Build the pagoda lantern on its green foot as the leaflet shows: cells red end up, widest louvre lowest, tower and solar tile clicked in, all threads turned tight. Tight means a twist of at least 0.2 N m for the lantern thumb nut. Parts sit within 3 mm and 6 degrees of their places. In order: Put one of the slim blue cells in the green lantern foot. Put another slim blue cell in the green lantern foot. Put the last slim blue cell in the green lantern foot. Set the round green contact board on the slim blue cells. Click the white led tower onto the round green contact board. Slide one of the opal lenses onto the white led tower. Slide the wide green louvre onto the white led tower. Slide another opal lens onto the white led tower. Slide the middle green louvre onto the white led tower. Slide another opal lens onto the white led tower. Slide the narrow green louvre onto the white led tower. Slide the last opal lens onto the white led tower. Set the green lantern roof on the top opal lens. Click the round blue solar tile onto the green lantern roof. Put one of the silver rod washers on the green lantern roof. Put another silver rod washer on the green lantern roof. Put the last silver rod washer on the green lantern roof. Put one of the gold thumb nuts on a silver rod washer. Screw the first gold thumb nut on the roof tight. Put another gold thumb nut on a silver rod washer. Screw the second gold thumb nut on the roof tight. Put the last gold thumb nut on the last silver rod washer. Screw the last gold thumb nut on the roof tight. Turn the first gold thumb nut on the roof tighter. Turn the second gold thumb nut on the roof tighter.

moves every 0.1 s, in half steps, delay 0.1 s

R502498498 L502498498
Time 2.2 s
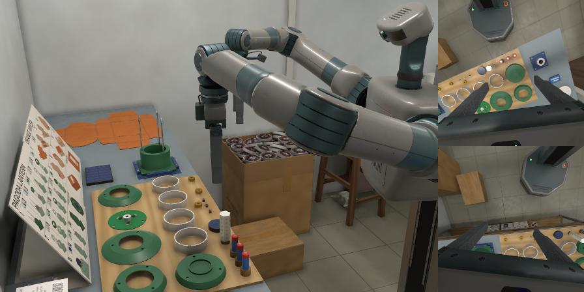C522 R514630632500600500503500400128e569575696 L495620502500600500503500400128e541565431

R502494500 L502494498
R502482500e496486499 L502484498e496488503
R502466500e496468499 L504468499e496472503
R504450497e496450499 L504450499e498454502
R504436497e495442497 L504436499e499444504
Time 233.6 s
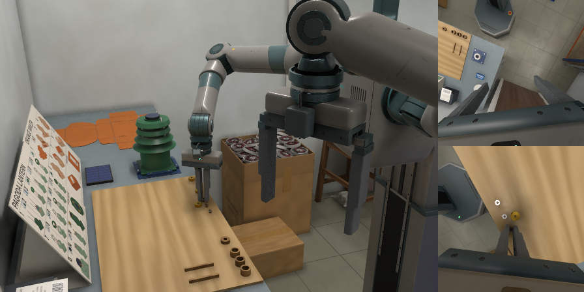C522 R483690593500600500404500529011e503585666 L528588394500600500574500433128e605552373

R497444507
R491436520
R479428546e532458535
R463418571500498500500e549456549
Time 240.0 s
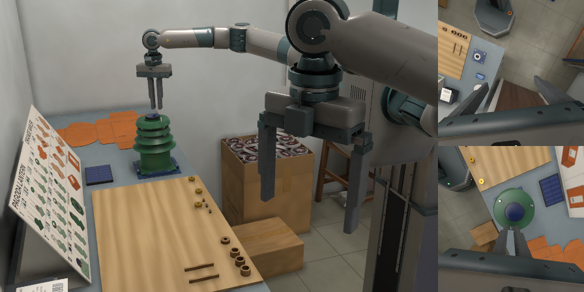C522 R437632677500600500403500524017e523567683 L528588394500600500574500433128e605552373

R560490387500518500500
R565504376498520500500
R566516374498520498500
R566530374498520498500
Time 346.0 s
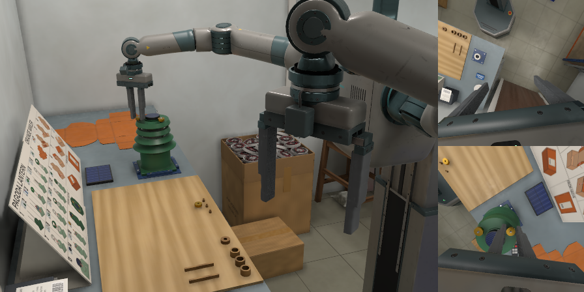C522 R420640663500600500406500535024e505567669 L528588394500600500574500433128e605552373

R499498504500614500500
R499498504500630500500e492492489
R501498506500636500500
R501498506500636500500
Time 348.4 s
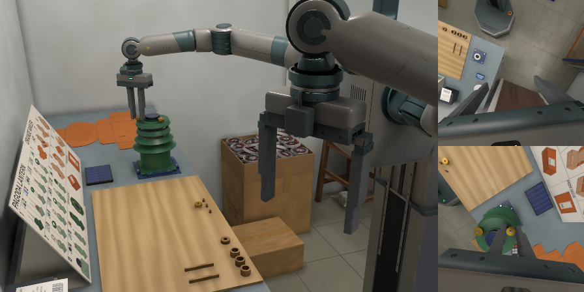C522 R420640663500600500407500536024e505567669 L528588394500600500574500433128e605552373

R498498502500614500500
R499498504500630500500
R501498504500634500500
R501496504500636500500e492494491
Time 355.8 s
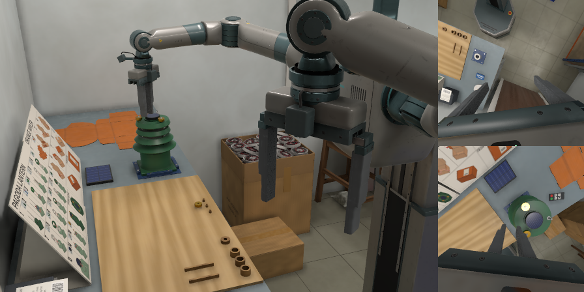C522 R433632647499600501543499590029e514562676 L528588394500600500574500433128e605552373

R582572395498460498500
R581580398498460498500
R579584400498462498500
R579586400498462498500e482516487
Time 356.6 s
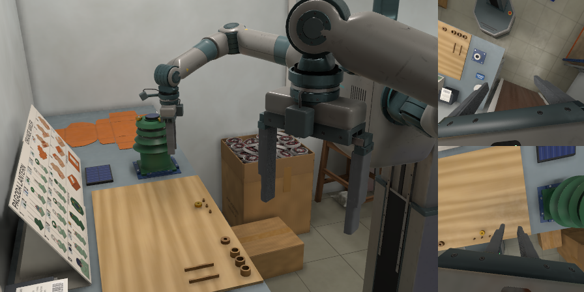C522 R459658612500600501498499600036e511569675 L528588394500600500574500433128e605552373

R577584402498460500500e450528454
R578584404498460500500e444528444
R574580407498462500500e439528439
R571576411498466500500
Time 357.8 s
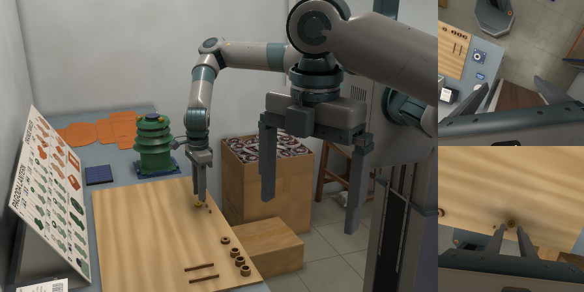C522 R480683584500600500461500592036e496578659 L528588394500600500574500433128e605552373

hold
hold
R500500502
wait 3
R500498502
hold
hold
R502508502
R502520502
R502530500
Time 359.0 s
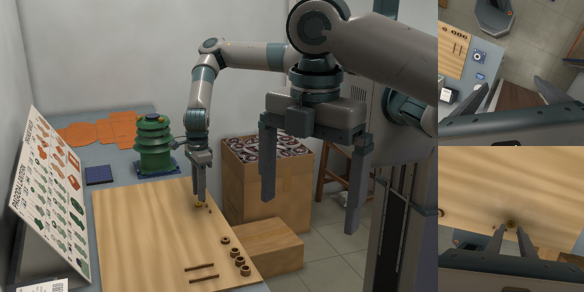C522 R480683584500600500461500592036e496578659 L528588394500600500574500433128e605552373

R500536500
R500534500
R502530502
R502520502500498500500
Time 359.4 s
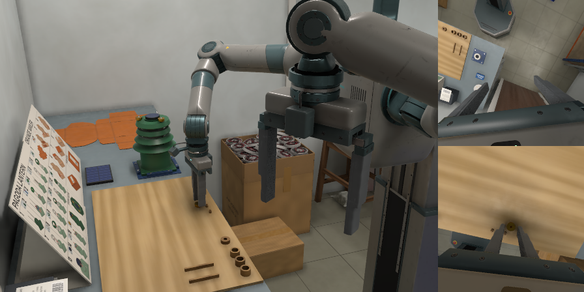C522 R480689584500600500461500592036e495581658 L528588394500600500574500433128e605552373

hold
hold
hold
R502498502500500500464
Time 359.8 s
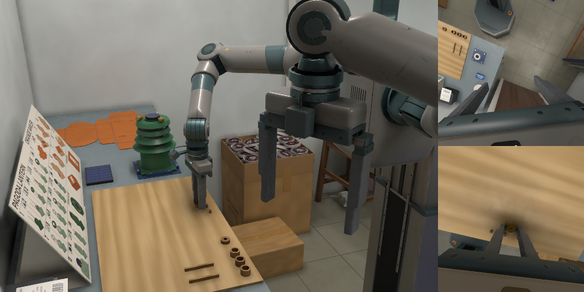C522 R480691584500600500461500592036e495583657 L528588394500600500574500433128e605552373

hold
hold
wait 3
R502482500
R500464500
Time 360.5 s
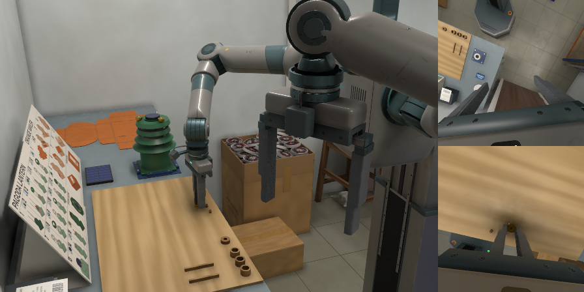C522 R480691584500600500461500592024e495583657 L528588394500600500574500433128e605552373

R498446502e503468508
R498438511500496500500
R490434528500484498500
R479434548500472498500
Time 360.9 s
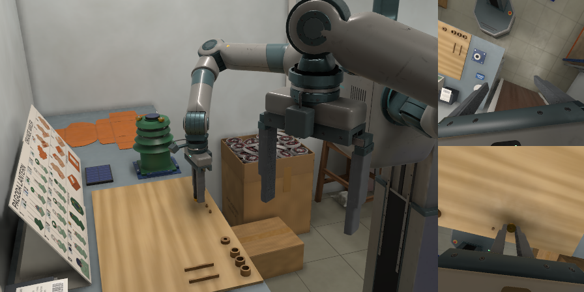C522 R479684584500600500460500592024e496579659 L528588394500600500574500433128e605552373

R471432568500462500500
R465434583500454500500
R462434589500450500500e556468556
R460434592500448500500e555468552
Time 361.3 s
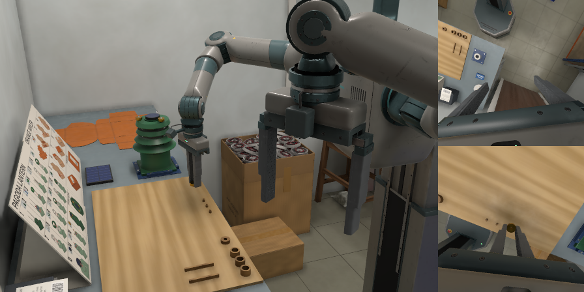C522 R474673595500600500441500581024e506572670 L528588394500600500574500433128e605552373

R460432590500448500500e554474548
R460432590500448500500
R462434589502448500500
R460432590502448500500
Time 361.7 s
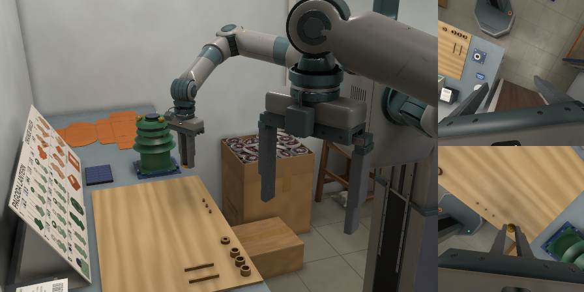C522 R468662610500600499421500561024e515569678 L528588394500600500574500433128e605552373

R460432590502448500500
R460432590500448500500
R460434590500448500500
R462432589500448500500e530490519
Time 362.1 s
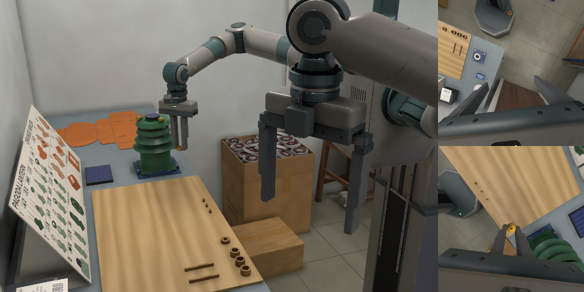C522 R462653622500600500408500539024e521568682 L528588394500600500574500433128e605552373

R462434589502448500500e523490515
R460432590502448502500e516488510
R460434590502448502500e511490506
R462434587500448500500e507490503
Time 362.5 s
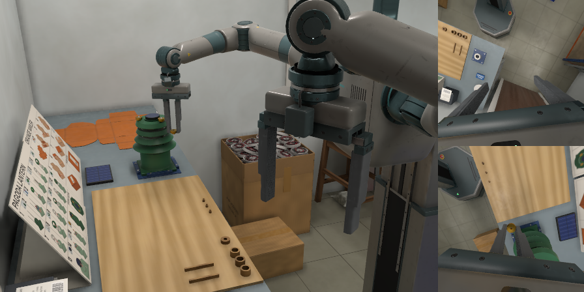C522 R455641638500600500400500508024e526567685 L528588394500600500574500433128e605552373

R468442578500454500500e502488500
R471452570500460500500
R474466565502464502500
R473480567502466502500
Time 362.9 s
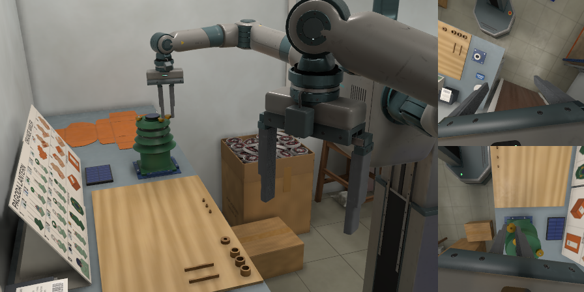C522 R450633650500600499401500485024e527565686 L528588394500600500574500433128e605552373

R466490578502460502500
R458496592500456500500
R454498601500450500500
R452498603500450500500
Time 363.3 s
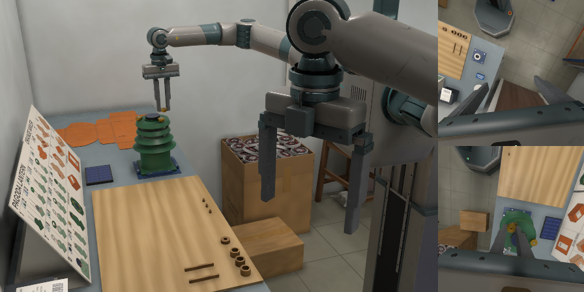C522 R443631664500600499408500461024e525565685 L528588394499600500574500433128e605552373

R457500596502452502500
R463502585502460502500
R476510561502470502500
R484516539502480502500e484496486
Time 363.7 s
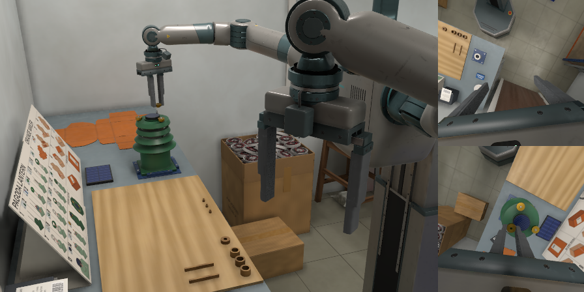C522 R437631677501600499419500441024e522565682 L528588394500600500574500433128e605552373

R493514519
R497506509502494502500
R500500502
hold
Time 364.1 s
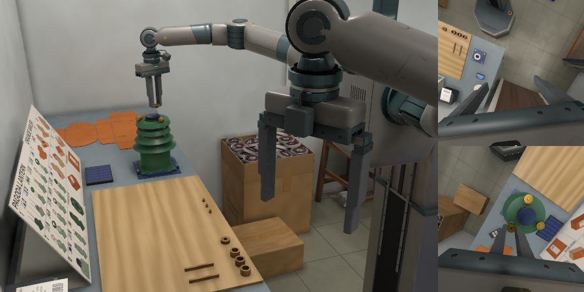C522 R435634682500600500425500434024e520564681 L528588394500600500574500433128e605552373

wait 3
R504496497
hold
hold
R504496497
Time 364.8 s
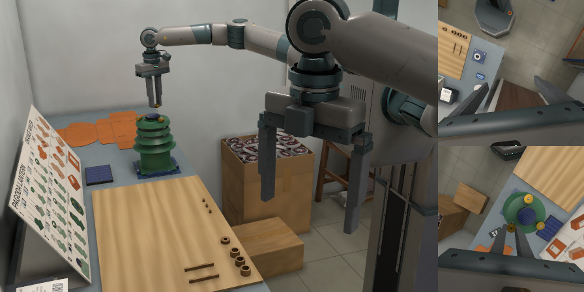C522 R435634682500600500425500434024e520564681 L528588394500600500574500433128e605552373

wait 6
R504506499
R504514499
R504518499
R502518500
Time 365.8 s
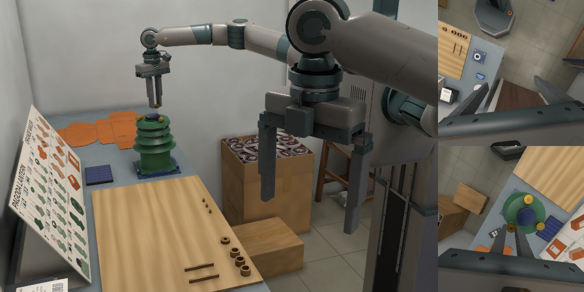C522 R435635682500600500425500434024e520565681 L528588394500600500574500433128e605552373

R502516500
R502516500
R504516499
R504514499
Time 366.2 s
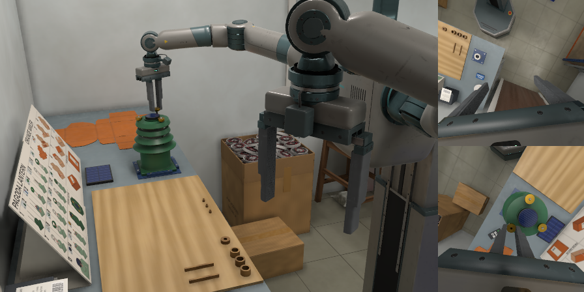C522 R435638682500600500425500434024e520566681 L528588394500600500574500433128e605552373

R504510499
hold
hold
hold
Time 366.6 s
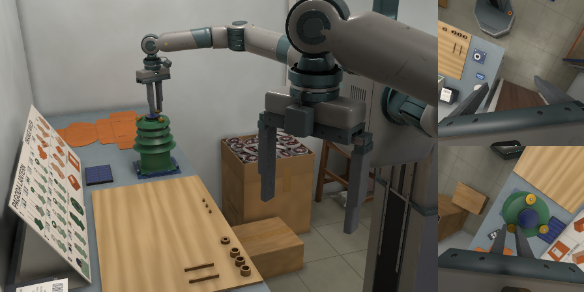C522 R435640682500600500425500434023e520566681 L528588394500600500574500433128e605552373

R504500501500542500500
R506500501500584500500
R506500501500620500500
R508498501500632500500
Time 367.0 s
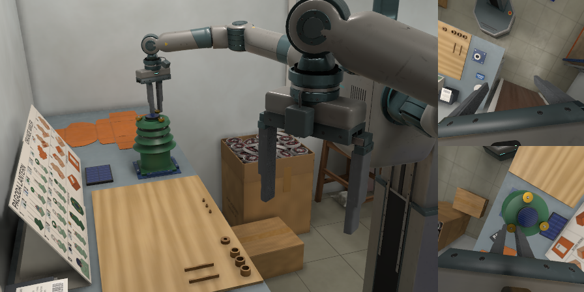C522 R435640682500600500415500448023e520567682 L528588394500600500574500433128e605552373

R508498501500636500500e502494500
R508498499500636500500
R508498499500636500500
R508498497500636500500
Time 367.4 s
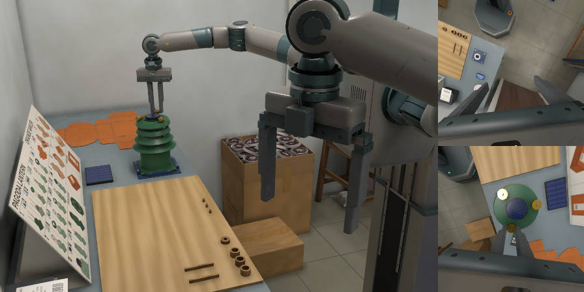C522 R436640682500600500404500527023e521566682 L528588394500600500574500433128e605552373

R508498497500636500500
R507498495500630500500
R506498497500594500500
R504498497500548500510
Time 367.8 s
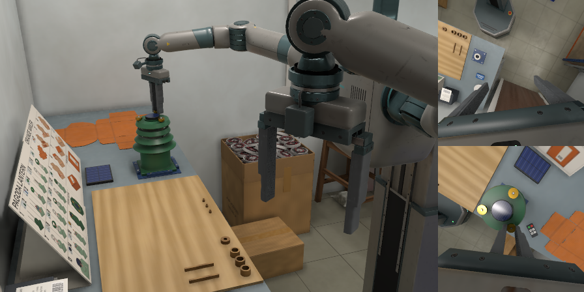C522 R437640682500600500447500585023e522567683 L528588394500600500574500433128e605552373

R502498500500480500506e493492495
R500498502500424500500
R498496502500386500500
R499496504500370500500
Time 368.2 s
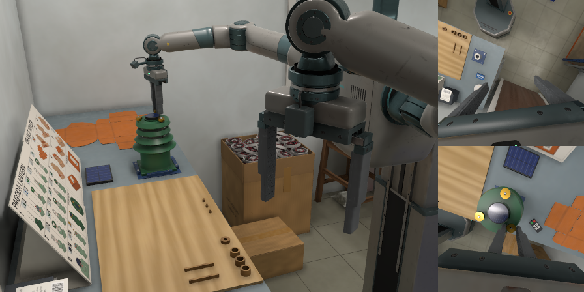C522 R437640682500600500445500584029e522566683 L528588394500600500574500433128e605552373

R498496502500366500500
R496498503500364500500
R496498501500364500500e489498492
R498498498500364500500
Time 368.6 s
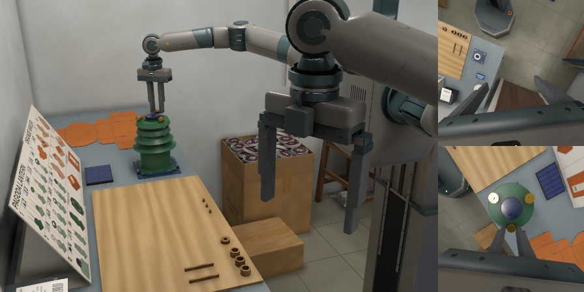C522 R436640682500600500403500526029e521567682 L528588394500600500574500433128e605552373

R498496498500364500500
R497496496500372500500
R500498498500406500500
R500498498500454500472
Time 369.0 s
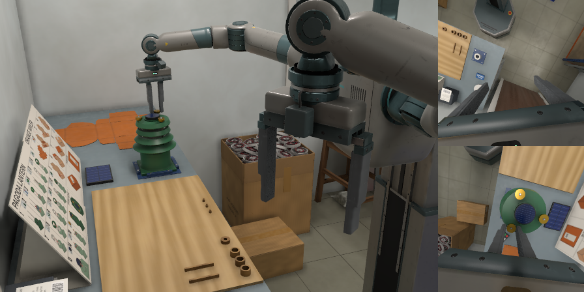C522 R435640682500600500411500454029e520567682 L528588394500600500574500433128e605552373

R504498501500520500500
R504496501500576500500e497492496
R507496503500612500500
R508496501500630500500
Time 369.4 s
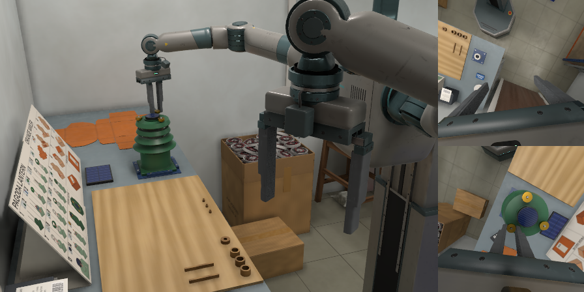C522 R435640682500600500410500456024e520566682 L528588394500600500574500433128e605552373

R508496501500634500500
R508496499500636500500
R508496499500636500500
R508496497500636500500e502494500
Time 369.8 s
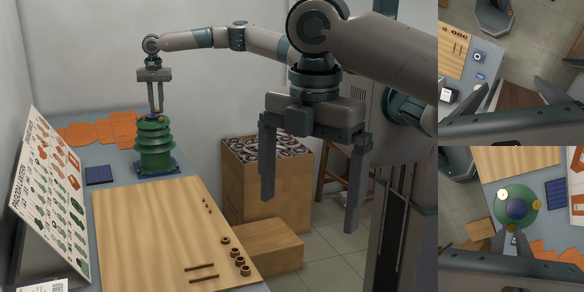C522 R436640682500600500404500527024e521567682 L528588394500600500574500433128e605552373

R508496497500636500500
R507496495502630500500
R506496497502596500500
hold
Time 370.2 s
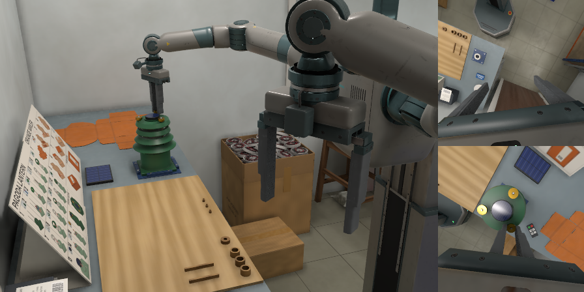C522 R437640682500600500447500585024e522566683 L528588394500600500574500433128e605552373

hold
hold
hold
hold
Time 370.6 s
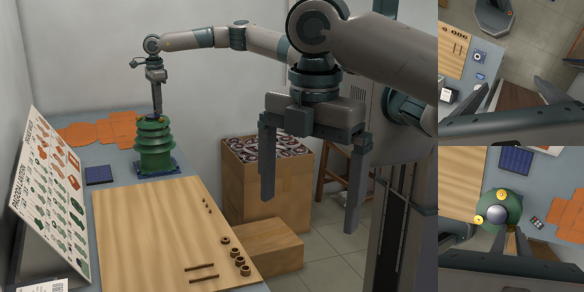C522 R437640682500600500461500592024e522566683 L528588394500600500574500433128e605552373

R502496502500458500510
R500496502500416500504
R499496504500382500500
R499496504500370502500e491496495
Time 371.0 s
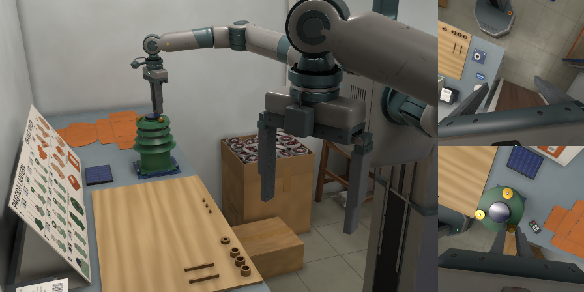C522 R437640682501600500432500573024e522567682 L528588394500600500574500433128e605552373

R498496502500366502500
R498496500500364500500
R496498499500364500500
R496498499500364500500
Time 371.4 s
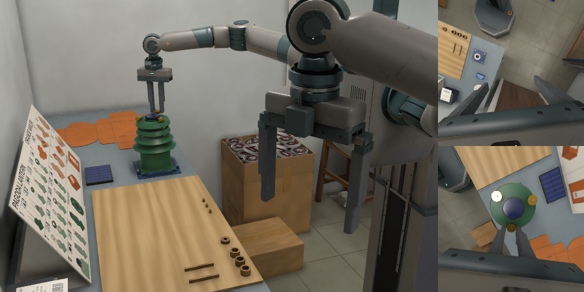C522 R436640682500600500401500517028e522566682 L528588394500600500574500433128e605552373

R496498499500364500500
R498498498500370500500
R500498498500406500500
R502498500500454500472
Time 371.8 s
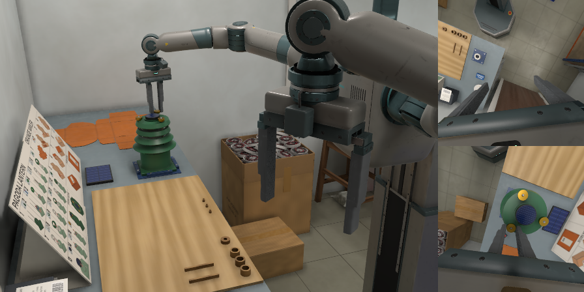C522 R435640682500600500415500447028e521567682 L528588394500600500574500433128e605552373

R504496499500520500500e497492496
R506498501500576500500
R506496501500612500500
R508498501500630500500
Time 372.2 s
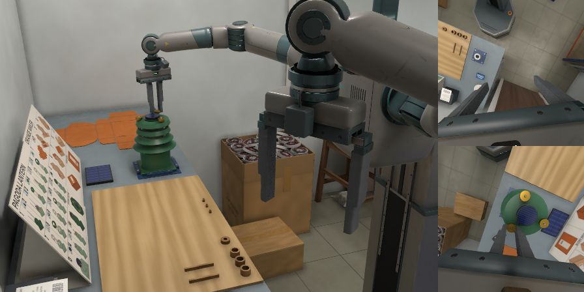C522 R435640682500600500410500456023e521567682 L528588394500600500574500433128e605552373

R508498501500634500500
R508498499500636500500
R508498499500636500500e502496500
R508498497500636500500e498492498
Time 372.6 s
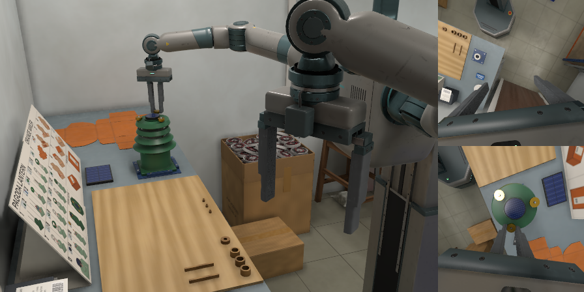C522 R436640682500600500407500536023e521567682 L528588394500600500574500433128e605552373

R507498495500636500500
R505498495500630500500
R505498495500594500500
R504498497500548500510
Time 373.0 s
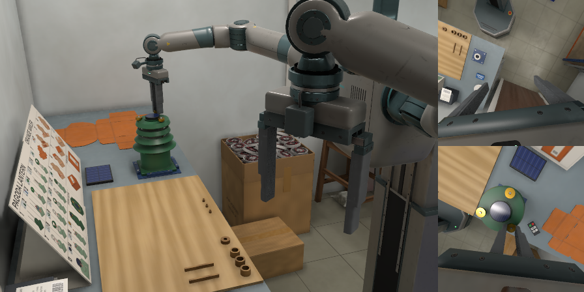C522 R437640682500600500447500585023e522566683 L528588394500600500574500433128e605552373

R502498500500480500505
R500498502500424500500
R499496504500386500500
R499496504500370500500e495498495
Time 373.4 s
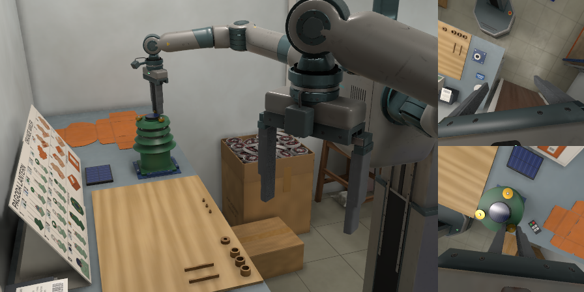C522 R436640682500600500432500573028e522567683 L528588394500600500574500433128e605552373

R498496502500366500500
R498498500500364500500
R496498501500364500500
R496498501500364500500
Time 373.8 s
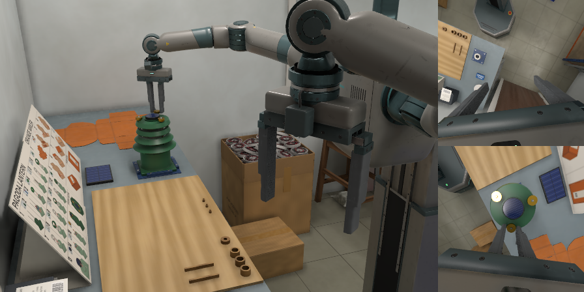C522 R436640682500600500400500508028e521567682 L528588394500600500574500433128e605552373

R496498499500364500500e489496492
R498498498500370500500
R500496498500406500500
R502496498500454500472
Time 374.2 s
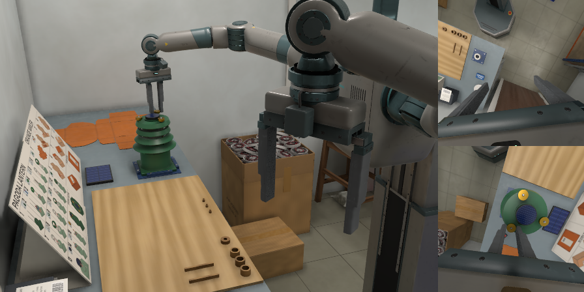C522 R435640682500600500419500441028e520566682 L528588394500600500574500433128e605552373

R504496499500520500500
R506498501500576500500
R506498501500614500500
R508498501500630500500
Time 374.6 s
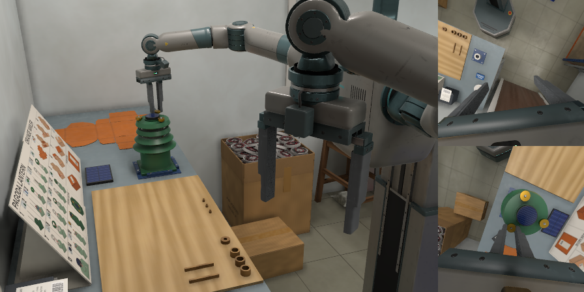C522 R435640682500600500407500463023e521567682 L528588394500600500574500433128e605552373

R508498499500634500500e502496500
R508498499500636500500e500496500
R508498497500636500500e502494500
R508498497500636500500e500496500
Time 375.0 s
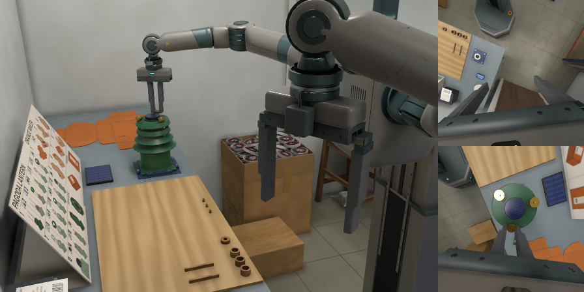C522 R436640682500600500407500536023e521566682 L528588394500600500574500433128e605552373

R507498495500636500500e500498500
R505498495500630500500e498498498
R505498495500594500500
R504498497500554500500
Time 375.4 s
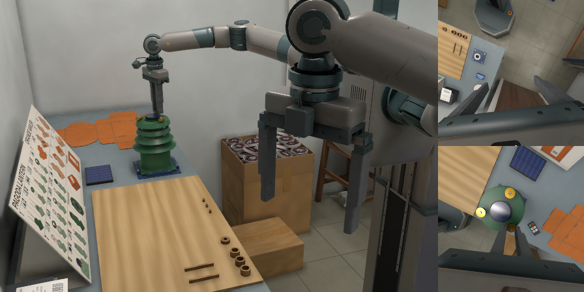C522 R437640682500600500447500585023e522566683 L528588394500600500574500433128e605552373

hold
hold
hold
hold
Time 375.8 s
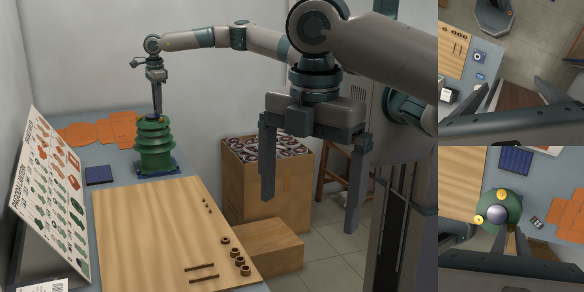C522 R437640682500600500461500592023e522566683 L528588394500600500574500433128e605552373

R500498500500458500510
R500498502500416500506
R498498502500382500500
R499498504500370500500
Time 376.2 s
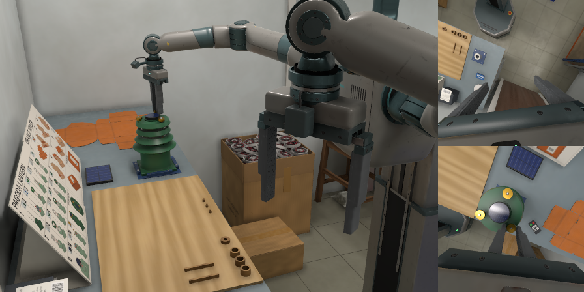C522 R436640682500600500432500573029e522567683 L528588394500600500574500433128e605552373

R499496504500366500500e491496493
R498496502500364500500
R498496500500364500500
R496498499500364500500
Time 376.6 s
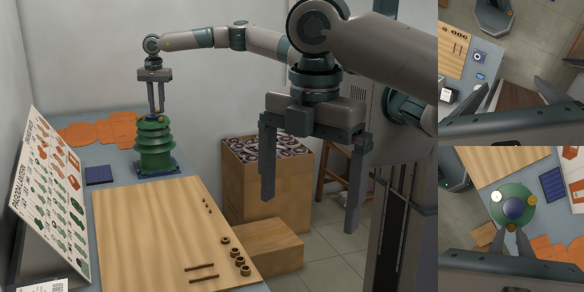C522 R436640682500600500400500508029e521566682 L528588394500600500574500433128e605552373

R496498499500364500500
R498498498500370500500
R500498498500406500500
R502498498500452500472
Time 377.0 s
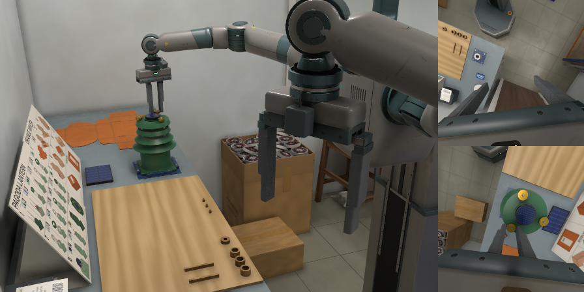C522 R435640682500600500419500442029e521567682 L528588394500600500574500433128e605552373

R504496499500520500500e491494495
R506496501500576500500
R506496501500614500500
R508496501500630500500
